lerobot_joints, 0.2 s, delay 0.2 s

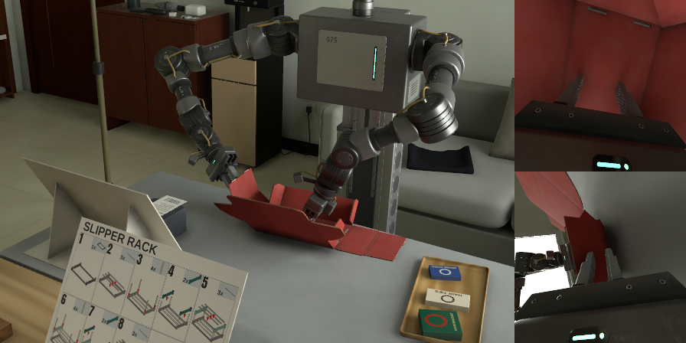R joints 54 67 -103 116 3 2 -52, 439 -222 845, 42 77 -47, 2 -53 -85, 20. L joints 80 15 -117 100 -38 -11 -100, 448 9 778, 1 -41 -91, -100 -3 0, 60. Torso joints 741. Base. Camera 2063 700 1684, -82 -43 -39, -47 88 1
{"right_j1.pos": 54.4, "right_j2.pos": 66.9, "right_j3.pos": -102.6, "right_j4.pos": 116.5, "right_j5.pos": 3.2, "right_j6.pos": 1.5, "right_j7.pos": -52.3, "right_grip.pos": 18, "left_j1.pos": 80.0, "left_j2.pos": 15.1, "left_j3.pos": -116.8, "left_j4.pos": 99.6, "left_j5.pos": -37.9, "left_j6.pos": -10.9, "left_j7.pos": -100.4, "left_grip.pos": 55, "t1.pos": 740.6, "forward.pos": 0.0, "left.pos": 0.0, "turn_left.pos": 0.0}

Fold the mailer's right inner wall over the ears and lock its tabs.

{"right_j1.pos": 50.0, "right_j2.pos": 60.1, "right_j3.pos": -101.7, "right_j4.pos": 120.3, "right_j5.pos": 13.5, "right_j6.pos": -4.5, "right_j7.pos": -51.4, "right_grip.pos": 23, "left_j1.pos": 78.7, "left_j2.pos": 14.5, "left_j3.pos": -117.3, "left_j4.pos": 97.8, "left_j5.pos": -37.2, "left_j6.pos": -10.8, "left_j7.pos": -101.6, "left_grip.pos": 55, "t1.pos": 739.2, "forward.pos": 0.0, "left.pos": 0.0, "turn_left.pos": 0.0}
